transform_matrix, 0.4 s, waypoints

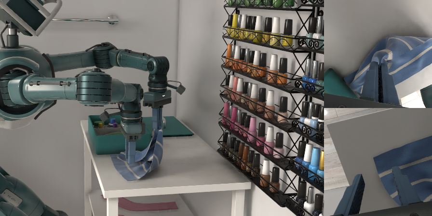R 390 -200 778, -1 1 -100, -2 100 1, 44. L 505 -64 847, 0 -1 -100, -71 -71 0, 3. Base. Camera 128 -1768 1273, 22 95 -20, 98 -22 2
right matrix: -1.000 -0.015 -0.007 0.390 -0.015 1.000 0.008 -0.200 0.007 0.008 -1.000 0.778; gripper: 0.044
left matrix: 0.709 -0.706 -0.001 0.505 -0.706 -0.709 -0.006 -0.064 0.003 0.005 -1.000 0.847; gripper: 0.003
base: 0.000 0.000 0.000

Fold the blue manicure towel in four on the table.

right matrix: -1.000 -0.004 -0.002 0.392 -0.004 1.000 0.011 -0.195 0.002 0.011 -1.000 0.762
left matrix: 0.709 -0.706 -0.001 0.505 -0.706 -0.709 -0.006 -0.064 0.004 0.005 -1.000 0.847; gripper: 0.005
